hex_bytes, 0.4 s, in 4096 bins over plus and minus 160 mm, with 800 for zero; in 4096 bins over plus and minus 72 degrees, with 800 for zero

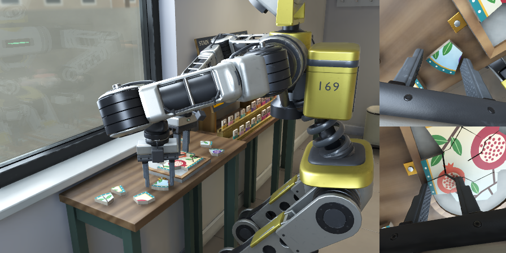R -39 454 1106, -6 99 -8, -54 -10 -83, 38. L -97 468 911, 0 100 0, 100 0 9, 58. Base. Camera 488, -1 32 95, 100 3 0

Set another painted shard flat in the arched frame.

8017FD8048008008008508008008008008008009CE800800800
